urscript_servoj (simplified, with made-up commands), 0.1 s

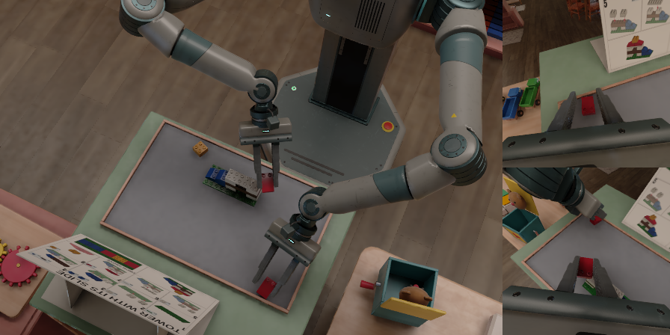R joints 100 31 -110 127 -134 60 80, 605 -25 909, 55 33 -76, 52 -85 0, 30. L joints 97 20 -124 87 -139 42 91, 833 80 840, 72 -15 -68, -20 -98 0, 46. Torso joints 640. Base. Camera 1205 196 2365, -39 -17 -91, -43 90 1
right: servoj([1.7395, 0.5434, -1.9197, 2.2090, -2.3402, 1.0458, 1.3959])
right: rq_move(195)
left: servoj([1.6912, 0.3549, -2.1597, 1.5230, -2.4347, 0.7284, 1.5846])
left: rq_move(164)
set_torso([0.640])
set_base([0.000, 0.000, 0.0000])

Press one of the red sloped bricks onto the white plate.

right: servoj([1.7854, 0.6235, -1.9746, 2.1719, -2.2409, 0.8103, 1.1039])
right: rq_move(214)
left: servoj([1.6921, 0.3549, -2.1599, 1.5234, -2.4336, 0.7289, 1.5841])
set_base([0.000, 0.000, 0.0004])
